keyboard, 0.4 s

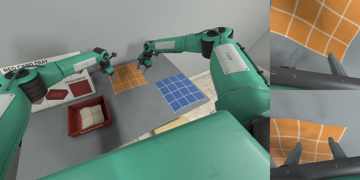R 51 592 643, -25 97 -8, 62 10 -78, 66. L -179 583 568, 11 99 10, 64 0 -77, 67. Base. Head -19 53. Camera 1518, 0 80 60, 100 0 0

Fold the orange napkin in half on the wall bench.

R> a13 f15 w40 k5 e12 l2 z6 L> a4 f19 w23 i3 e13 l5 z4
